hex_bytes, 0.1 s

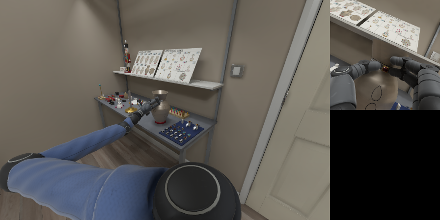R -73 313 970, 54 -28 80, 70 -37 -61, 21, tips 0 -23 158, 15 21 160, -15 21 160. Base. Head -72 22. Camera 1284, 0 38 92, 100 0 0

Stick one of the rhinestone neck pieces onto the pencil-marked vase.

7FF819803854810819DC8800800800800800800800800800800800800800800
